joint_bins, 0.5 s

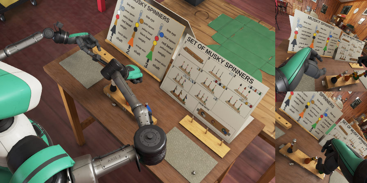R joints 97 27 -93 101 -124 76 -105, 524 6 180, 1 0 -100, 100 8 1, 11, tips 18 28 107, 18 66 108, 6 43 74, -10 41 66, -22 39 60. L joints 17 60 -11 99 101 -41 27, 542 257 178, 12 -86 -50, -99 -13 0, 14, tips 15 -27 124, 15 -68 126, 6 -43 74, -10 -40 66, -21 -39 60. Torso joints 310. Base. Camera -10 -590 1181, 42 43 -80, 72 -69 1

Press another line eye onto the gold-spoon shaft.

126 128 126 129 126 126 129 30 128 128 128 128 128 128 128 128 128 128 128 128 128 128 128 128 128 128 128 128 128 128 37 128 128 128 128 128 128 128 128 128 128 128 128 128 128 128 128 128 128 128
